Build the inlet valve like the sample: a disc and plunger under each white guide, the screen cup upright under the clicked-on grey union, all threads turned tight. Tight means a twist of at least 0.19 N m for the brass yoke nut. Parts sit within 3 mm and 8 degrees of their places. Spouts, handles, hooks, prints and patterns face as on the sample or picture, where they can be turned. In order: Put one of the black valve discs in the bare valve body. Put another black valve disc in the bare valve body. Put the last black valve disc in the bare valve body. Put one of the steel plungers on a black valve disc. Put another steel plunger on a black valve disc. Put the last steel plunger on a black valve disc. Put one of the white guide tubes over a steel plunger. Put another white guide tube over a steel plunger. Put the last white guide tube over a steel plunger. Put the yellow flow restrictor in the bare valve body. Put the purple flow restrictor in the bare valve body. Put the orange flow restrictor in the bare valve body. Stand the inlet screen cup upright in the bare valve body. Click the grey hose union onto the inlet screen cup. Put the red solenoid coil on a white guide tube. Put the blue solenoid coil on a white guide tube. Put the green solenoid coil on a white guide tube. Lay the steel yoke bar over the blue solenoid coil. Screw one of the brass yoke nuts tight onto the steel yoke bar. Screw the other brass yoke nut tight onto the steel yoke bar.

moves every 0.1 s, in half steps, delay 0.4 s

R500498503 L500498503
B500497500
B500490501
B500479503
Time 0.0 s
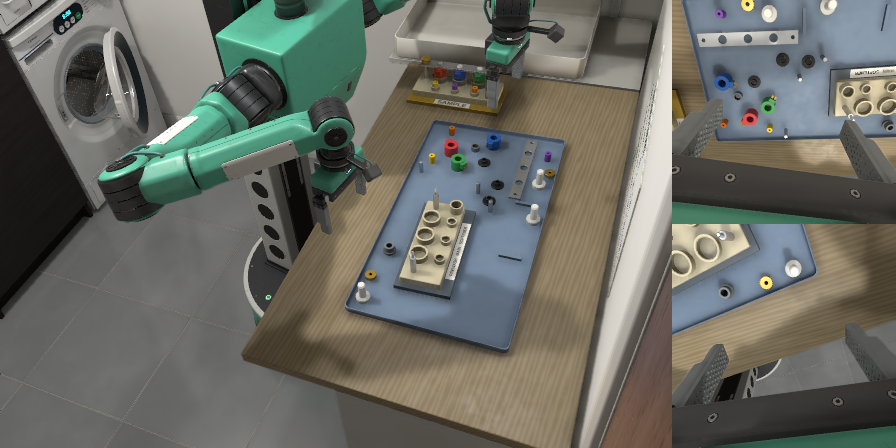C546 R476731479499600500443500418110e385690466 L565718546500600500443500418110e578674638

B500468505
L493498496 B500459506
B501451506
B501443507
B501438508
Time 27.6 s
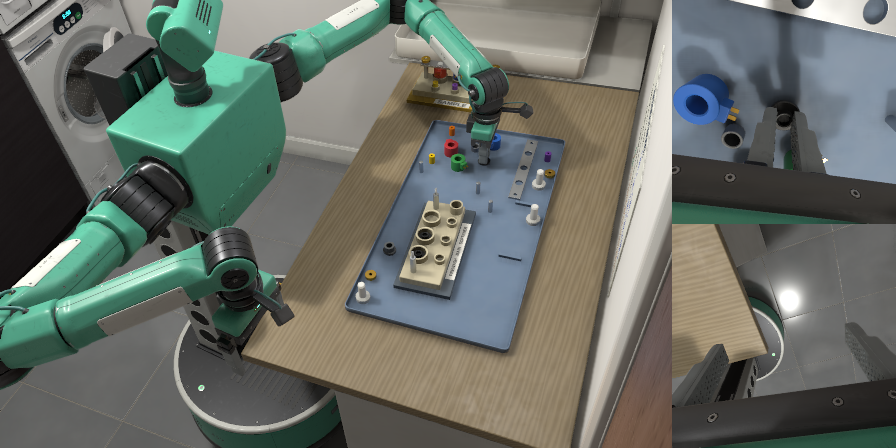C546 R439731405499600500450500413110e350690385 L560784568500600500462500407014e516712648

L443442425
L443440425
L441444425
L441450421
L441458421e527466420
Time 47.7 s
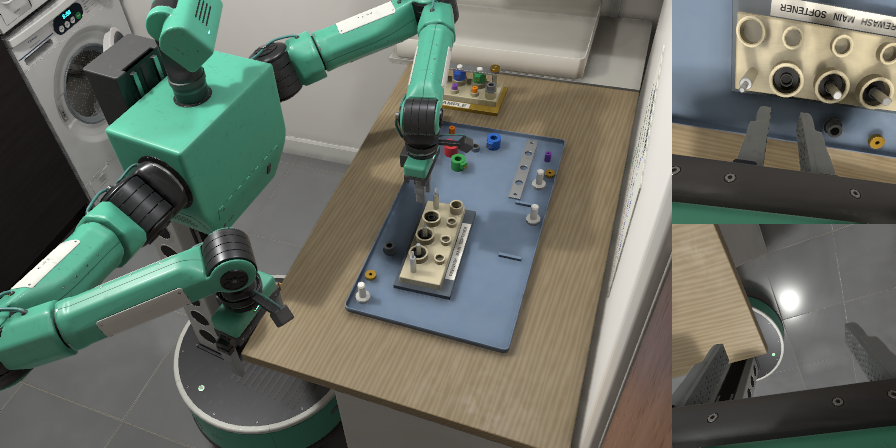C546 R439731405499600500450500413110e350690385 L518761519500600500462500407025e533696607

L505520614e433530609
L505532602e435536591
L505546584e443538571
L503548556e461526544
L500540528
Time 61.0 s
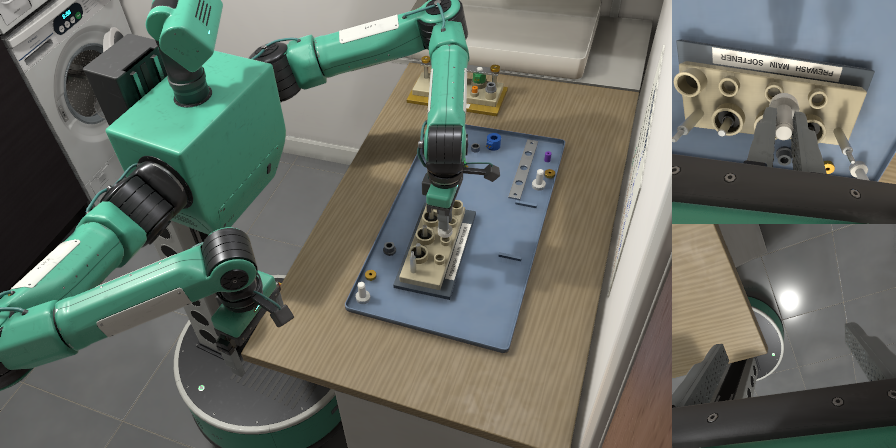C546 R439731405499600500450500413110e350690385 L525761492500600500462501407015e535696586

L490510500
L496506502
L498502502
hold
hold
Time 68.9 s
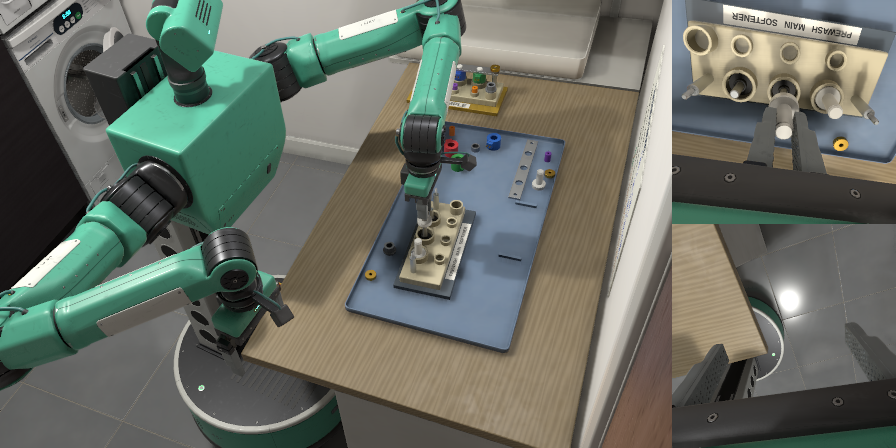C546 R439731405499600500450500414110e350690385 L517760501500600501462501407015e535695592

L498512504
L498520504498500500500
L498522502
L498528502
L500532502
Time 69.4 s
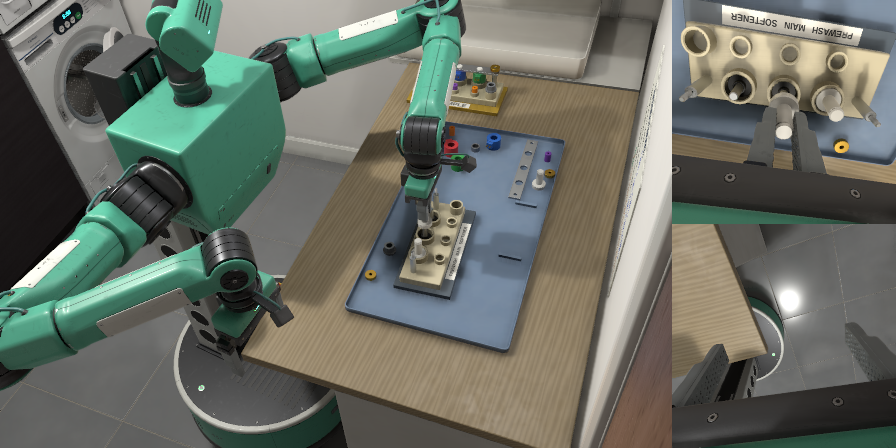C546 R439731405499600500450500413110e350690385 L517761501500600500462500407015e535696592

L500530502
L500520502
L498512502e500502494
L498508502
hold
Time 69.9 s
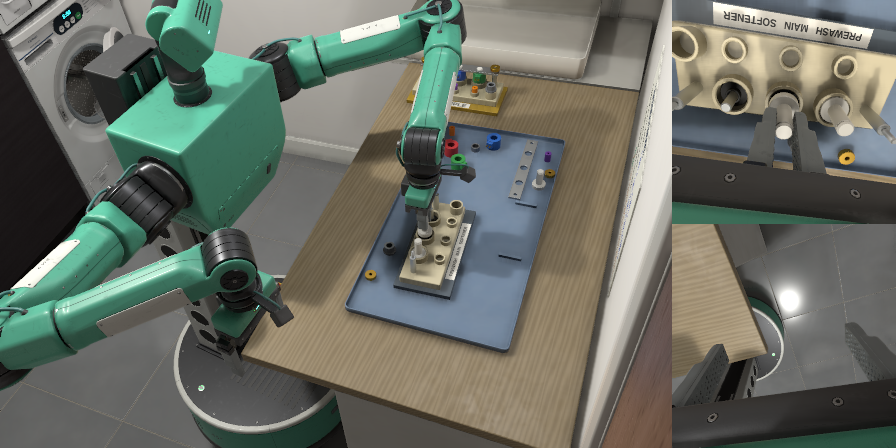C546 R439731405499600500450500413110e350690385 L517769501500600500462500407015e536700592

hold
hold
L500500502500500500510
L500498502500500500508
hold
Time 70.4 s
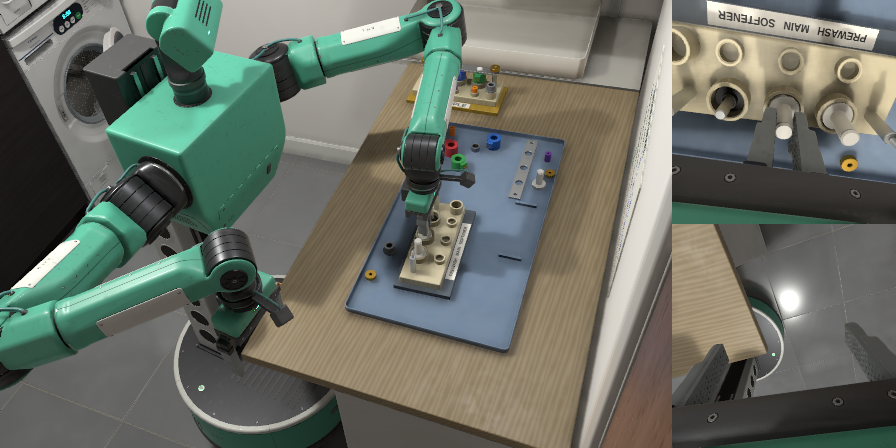C546 R439731405499600500450500413110e350690385 L517772501500600500462500407015e536701591

hold
L498492504
L498480504
L500462502
L500444502
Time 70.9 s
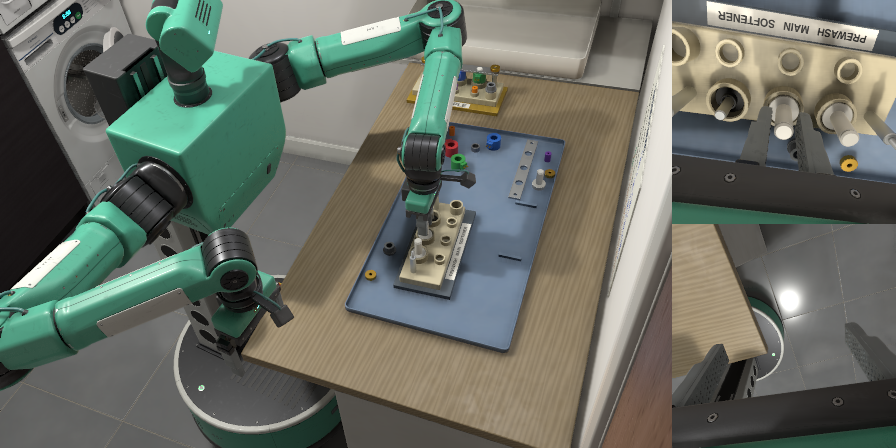C546 R439731405499600500450500413110e350690385 L517772501500600500462500407023e536701591

L510444508
L526460520
L550480533500500500508
L571500545e495504548
L585512553
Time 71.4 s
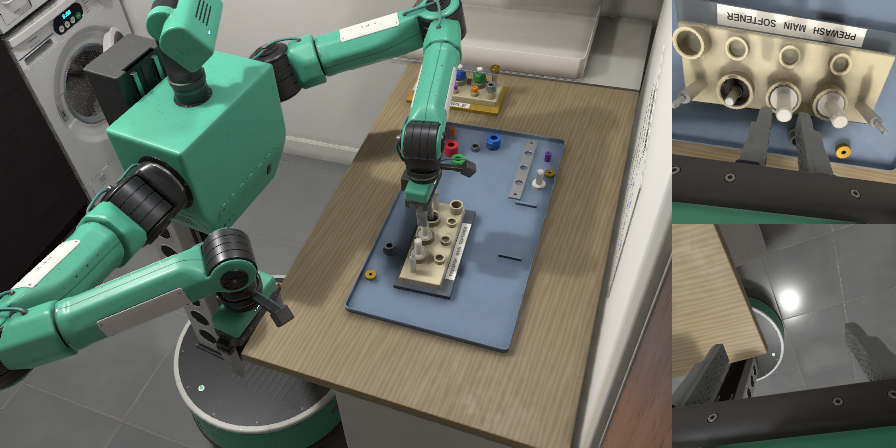C546 R439731405499600500450500413110e350690385 L517763501500600499462499407023e535698592

L589514555
L589516557
L591516557
L591514555
L589514555e494510528
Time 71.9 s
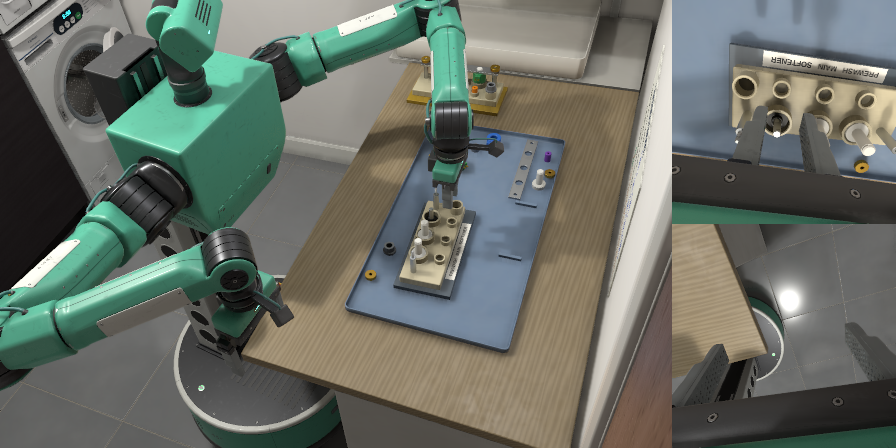C546 R439731405499600500450500413110e350690385 L534761511500600500462500407031e534697603

L589516555e494506524
L589514553
L589514555
L591514555
L583514551
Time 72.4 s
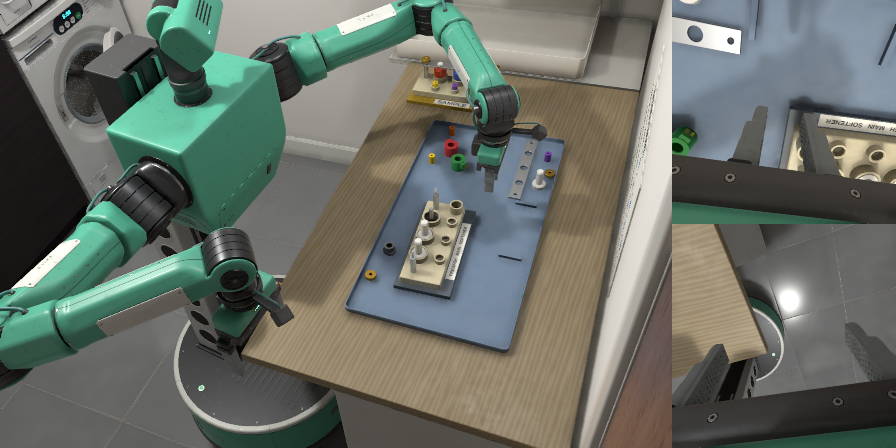C546 R439731405499600500450500413110e350690385 L559765526500600500462500407031e532702615

L571514545
L554512533
L534510520
L516508512
L506506506
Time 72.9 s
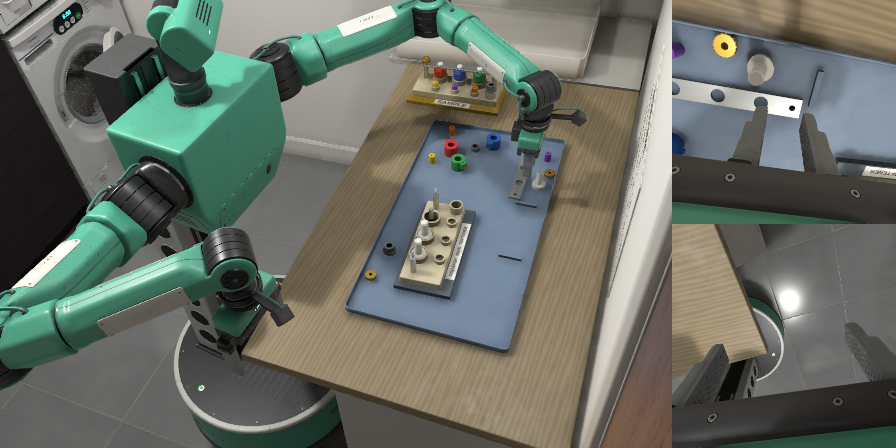C546 R439731405499600500450500413110e350690385 L582770540499600500462500407031e532706618

hold
hold
hold
hold
hold
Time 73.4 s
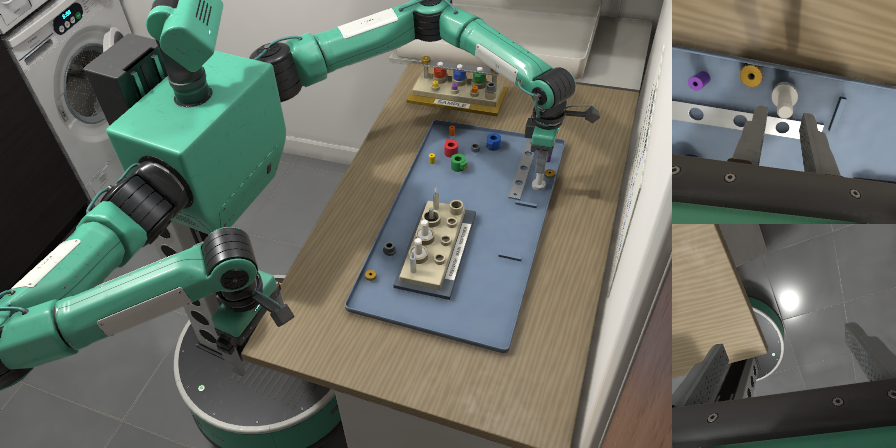C546 R439731405499600500450500413110e350690385 L589773544500600500462500407031e532708618

L498498500
hold
L498498500
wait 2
L498506502
L498514502
L498526502
L498534500
L498530500
L498518502
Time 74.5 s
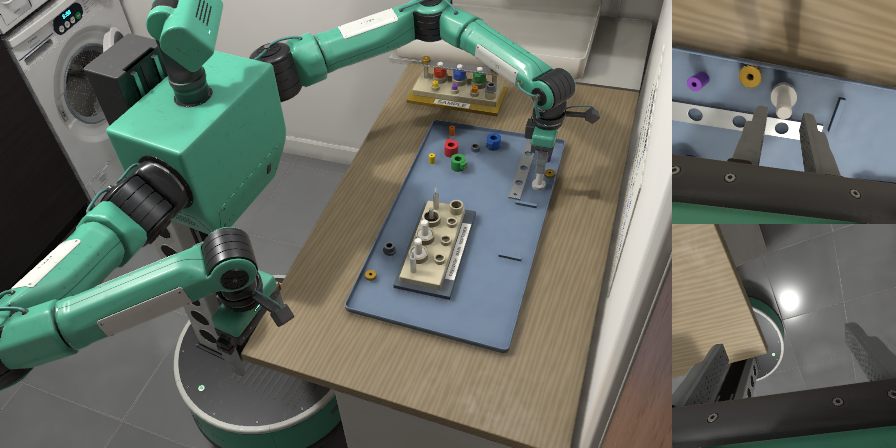C546 R439731405499600500450500413110e350690385 L589773544500600500462500407031e532708618

L498510502
L498506502e504496490
Le502492492
hold
L498498500
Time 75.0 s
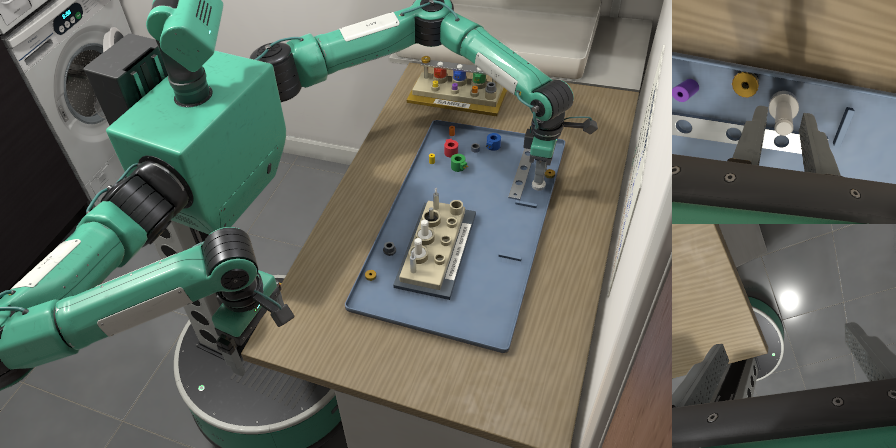C546 R439731405499600500450500413110e350690385 L589780544500600500462500407031e532711617

L498496500500500500469
hold
hold
hold
hold
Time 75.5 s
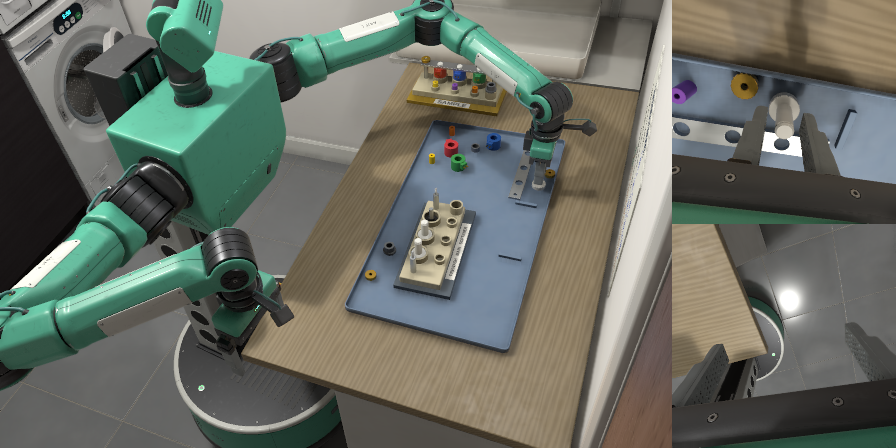C546 R439731405499600500450500413110e350690385 L589782544500600500462500407031e532710617

hold
L496486500
L488470498
L464454488
L440448475
L420448467
L406454463
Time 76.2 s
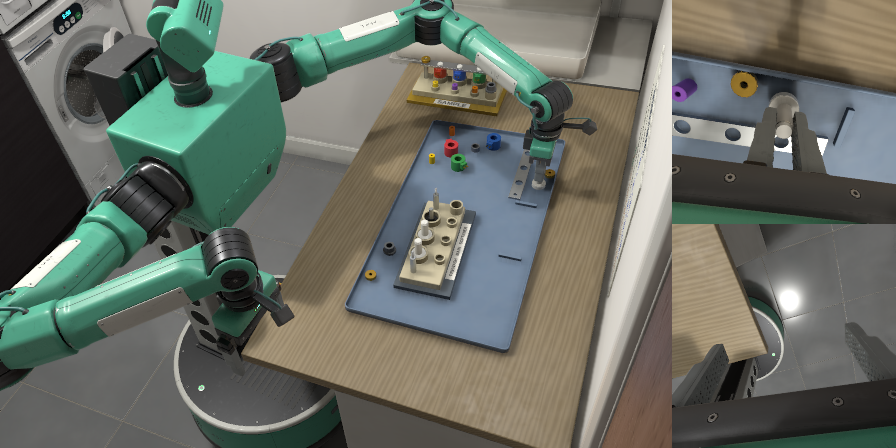C546 R439731405499600500450500413110e350690385 L589780543500600500462500407015e532710617

L400460459
L402462459
L400460459
L400460459e502474482
L402462459
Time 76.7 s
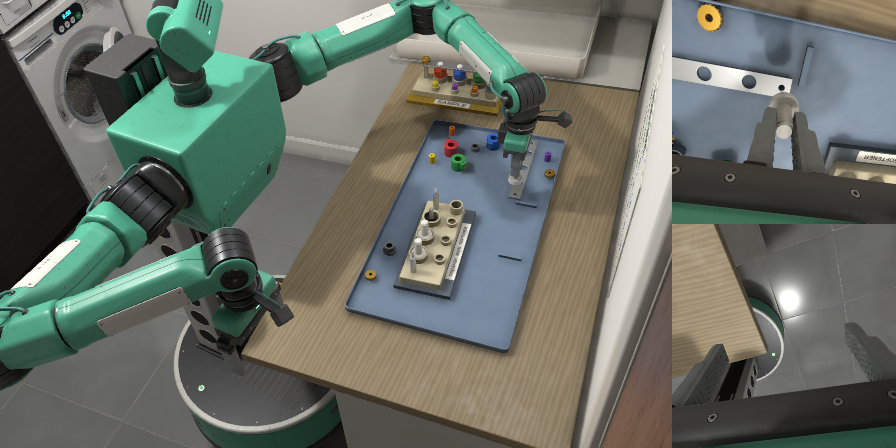C546 R439731405499600500450500414110e350690385 L570767535501600500462500407015e531705620

L402462459
L400470459
L403478459
L414500465e509486456
L432518473
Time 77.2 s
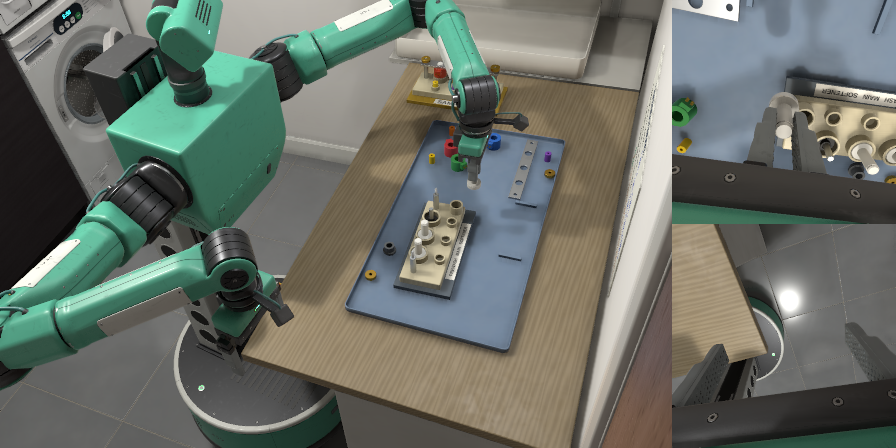C546 R439731405499600500450500413110e350690385 L544757524500600500462500407015e531699617

L460526484500500500500
L482526494
L494518500
L498510504
hold
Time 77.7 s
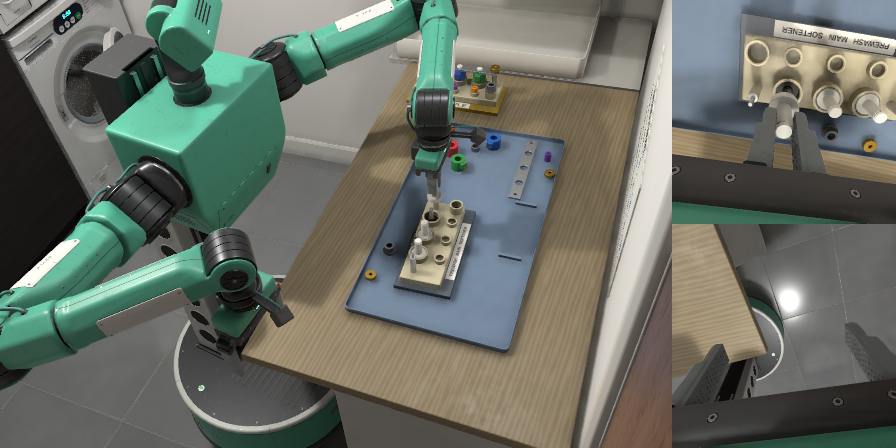C546 R439731405499600500450500413110e350690385 L523756514500600500462500407015e533695608

L500500502
hold
hold
hold
hold
hold
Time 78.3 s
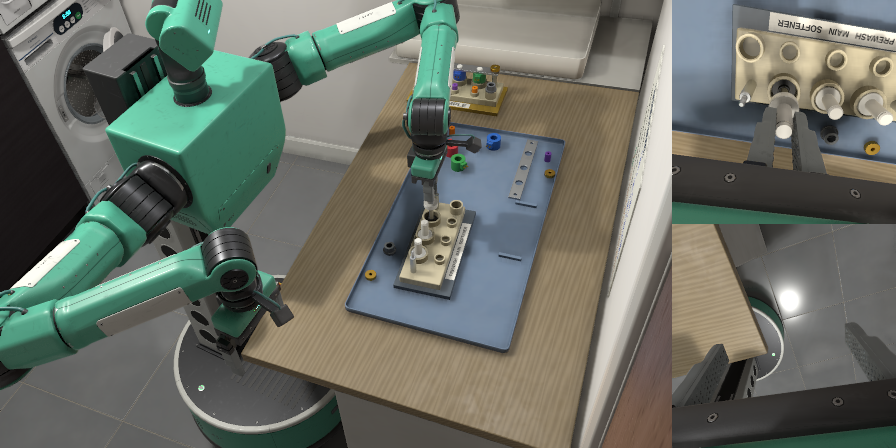C546 R439731405499600500450500413110e350690385 L522760514500600500462500407015e533697606

L498500504
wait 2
L500498502
hold
L500502502
L498508502
L498516502
L498520502
L500526502498500502500
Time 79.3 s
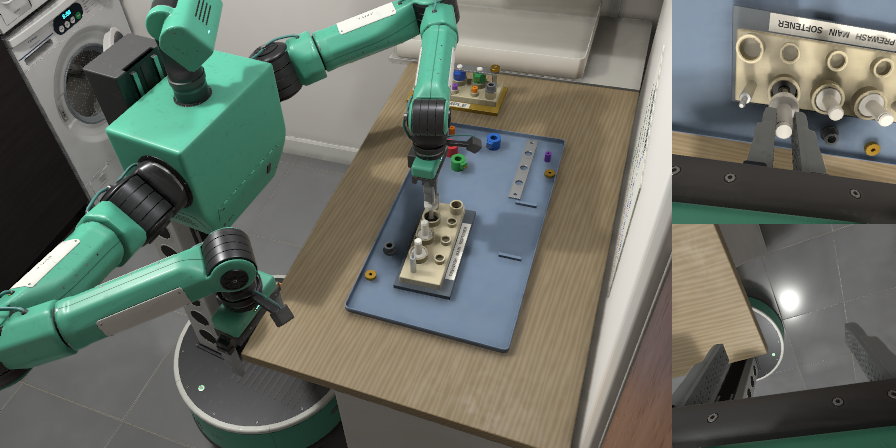C546 R439731405499600500450500413110e350690385 L522760514500600500462500407015e533697606

L500530502
L500530502
L498526504
L500518502500500498500
L500510502
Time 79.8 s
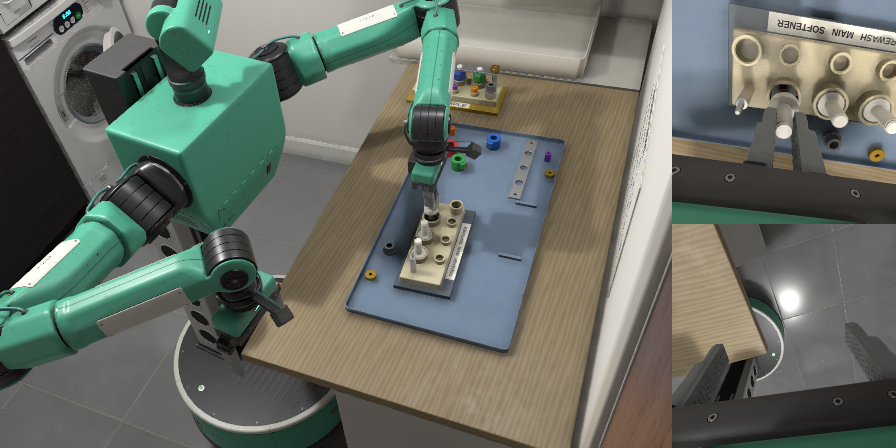C546 R439731405499600500450500413110e350690385 L522765514500600500462500407015e534699606

L498504502
hold
hold
hold
L500500502500500500510
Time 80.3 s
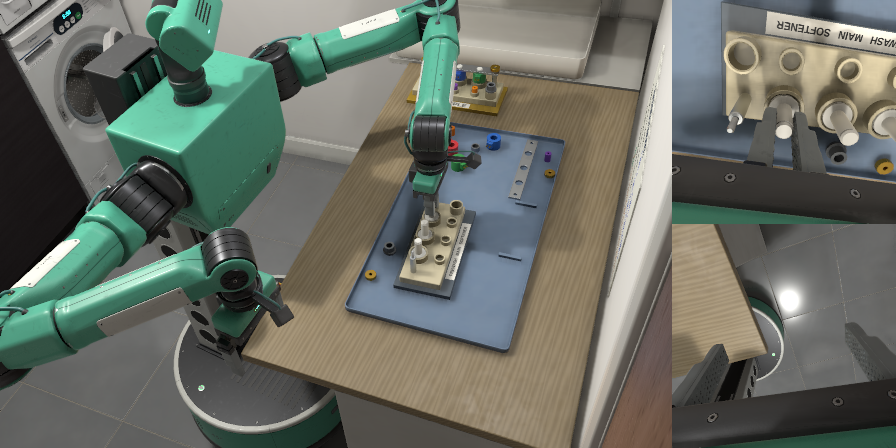C546 R439731405499600500450500413110e350690385 L522771514500600500462500407015e535703606

L500500502500500500508e500496498
Le500496498
hold
L498490502
L498476502
L498458502
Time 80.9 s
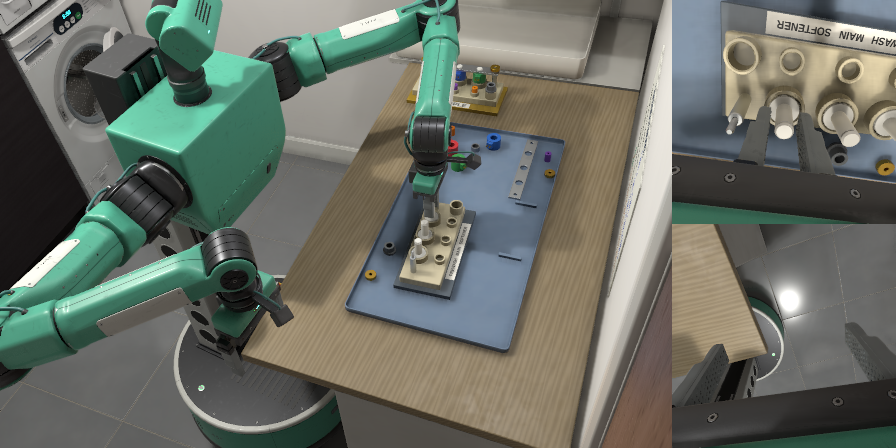C546 R439731405499600500450500413110e350690385 L522772514500600500462500407023e534702606

L498442502
L502444518
L503462542
L505486570500500500508e481498568
L509504594e473512592
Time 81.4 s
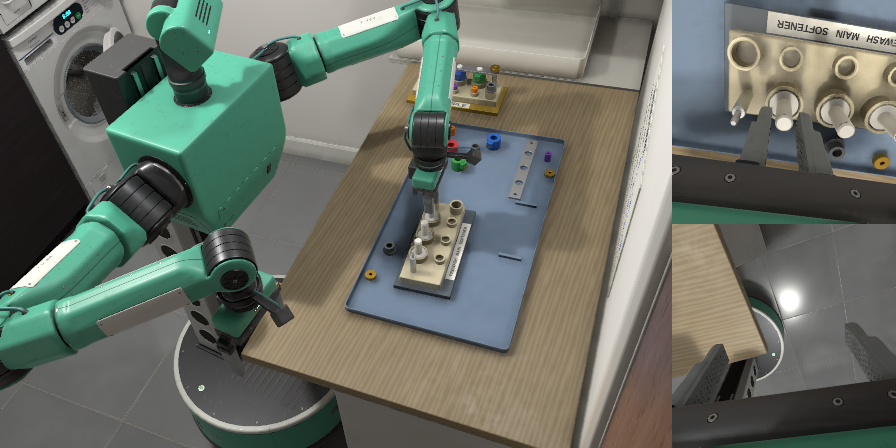C546 R439731405499600500450500413110e350690385 L522767514500600500462500407023e534700606

L511514608e463520608
L511518612
L511516612
L511518612
L511524610
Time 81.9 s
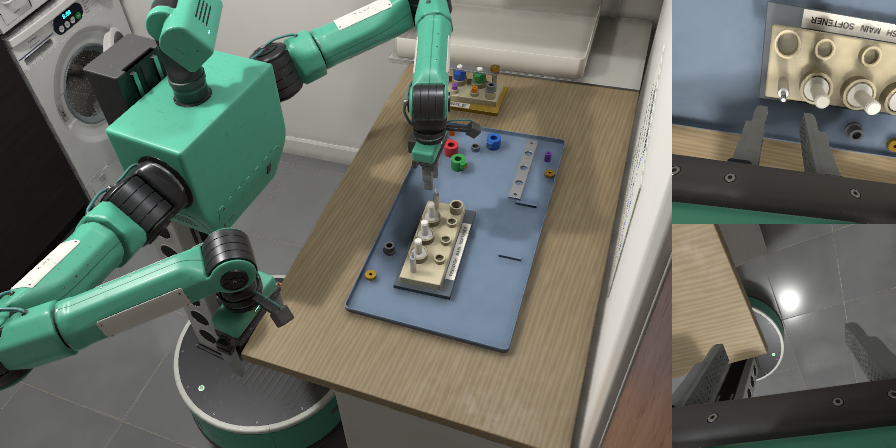C546 R439731405499600500450500413110e350690385 L523760527500600500462500407031e530698621

L511532606
L507542594
L505552574
L503550548502500500500
L502538524
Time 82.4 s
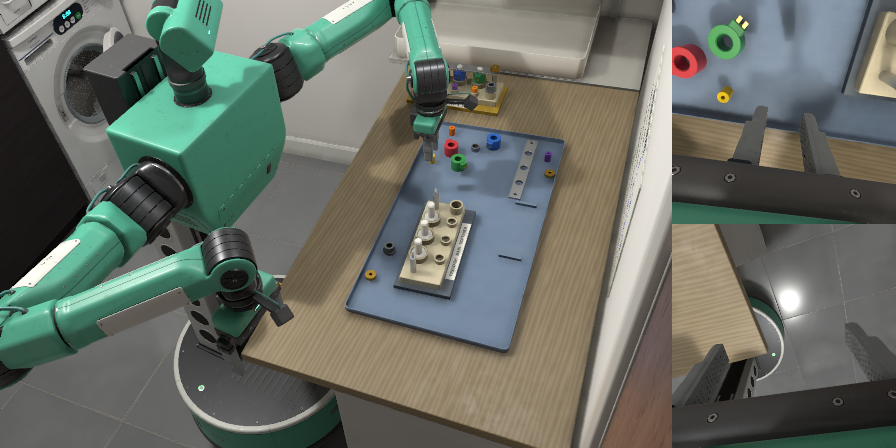C546 R439731405499600500450500413110e350690385 L527765557500600499462499407031e514708650

L502524508
L500512502
L498506500
hold
hold
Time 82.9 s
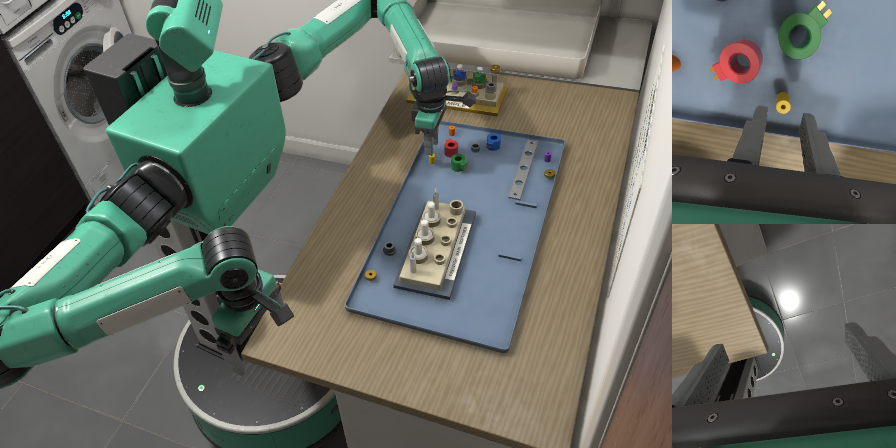C546 R439731405499600500450500414110e350690385 L528777574500600500462500408031e502715663

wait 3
L498498500
hold
hold
L498498500
hold
hold
L498506500
